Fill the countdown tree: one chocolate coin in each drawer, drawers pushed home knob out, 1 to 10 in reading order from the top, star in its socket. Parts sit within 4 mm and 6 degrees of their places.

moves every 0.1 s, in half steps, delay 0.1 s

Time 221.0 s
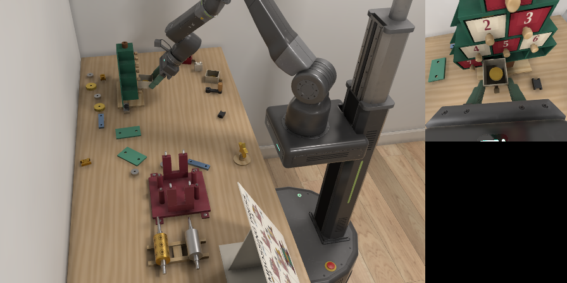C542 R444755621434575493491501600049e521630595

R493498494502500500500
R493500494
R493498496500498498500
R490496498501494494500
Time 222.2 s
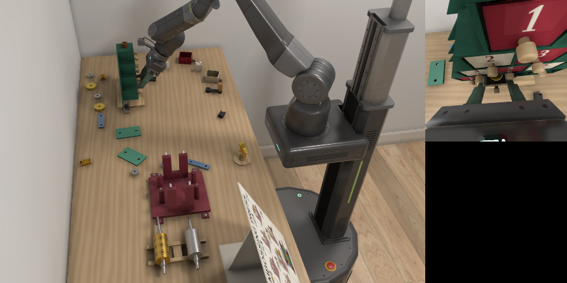C542 R434754620444582490482500598049e515633591

hold
R502498498500500500511
hold
hold
hold
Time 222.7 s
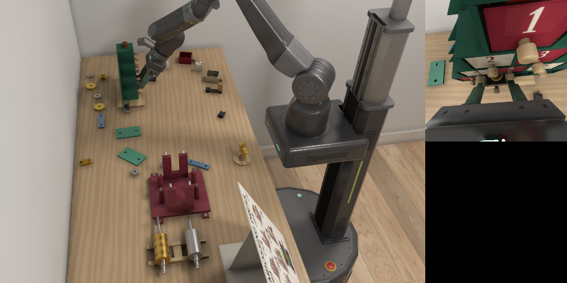C542 R434754620444582490483500598060e515633591

R512500501
R530504505
R536506506502498502500
R527504508
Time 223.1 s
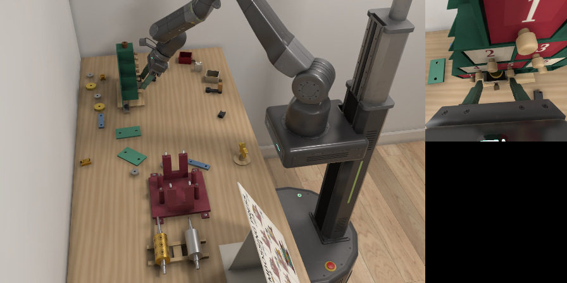C542 R437755621444582490483500598060e516633591

R513502513500500500500
R502502521
R491502521
R485500513
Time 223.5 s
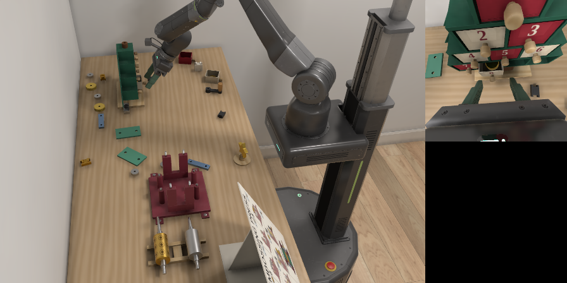C542 R440756624443582490482500598060e517633594

R479498502
R472498496
R473498494
R479498493
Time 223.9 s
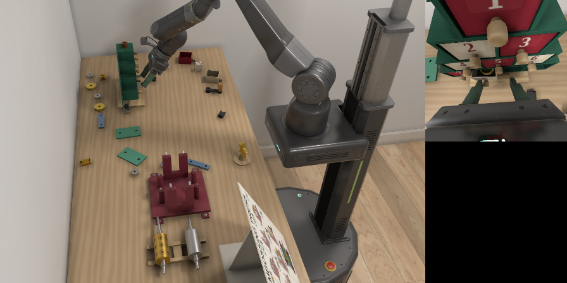C542 R435756625443582489482500598060e515635594

R487498495
hold
hold
hold
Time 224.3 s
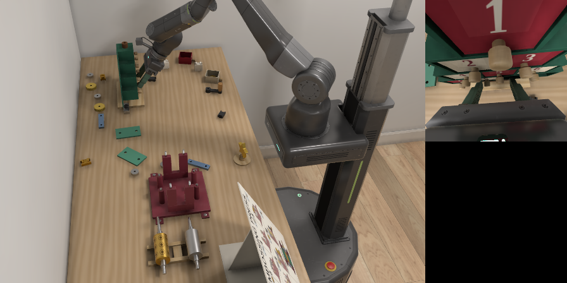C542 R431756625444582489482500598060e513637593

R510496500
R521496505
R541492517
R559488531500502500506
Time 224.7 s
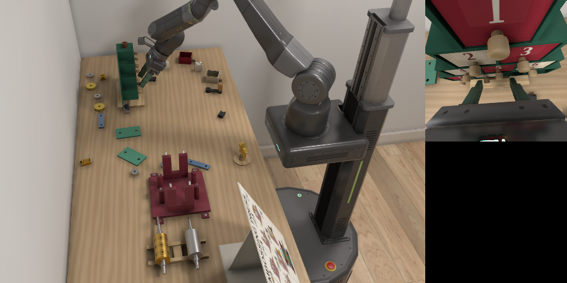C542 R434756626443582490482500598060e514636594

R573486557500506500500
R579488579500510500500
R579488595500512500500
R580490600500512500500
